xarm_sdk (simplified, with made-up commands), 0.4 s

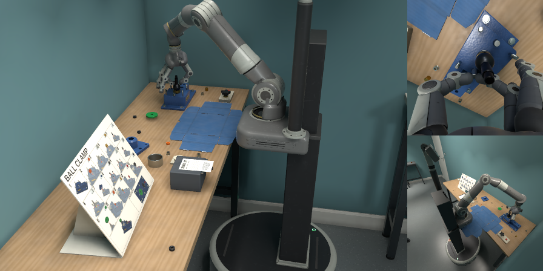R 544 -346 90, -4 -2 -100, 84 54 -4, 4, tips 0 -16 159, 30 95 176, 0 11 161, -30 94 176. Base. Camera -110 1823 953, 21 -87 -45, -97 -23 -1
arm.set_servo_cartesian([544.4, -346.0, 89.8, -177.5, 0.1, 122.6])
arm.set_gripper_position(21)
arm.move_thumb(0.0, -16.3, 158.7)
arm.move_index(30.3, 94.9, 176.4)
arm.move_middle(0.0, 10.7, 160.7)
arm.move_ring(-30.3, 94.4, 175.9)
base.move(0.0, 0.0, 0.0)

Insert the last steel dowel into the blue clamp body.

arm.set_servo_cartesian([545.1, -348.1, 82.5, -177.5, 0.0, 122.6])
arm.set_gripper_position(0)
arm.move_thumb(0.0, -1.4, 148.6)
arm.move_index(30.3, 94.5, 176.6)
arm.move_middle(0.0, -11.8, 145.3)
arm.move_ring(-30.3, 95.3, 175.9)
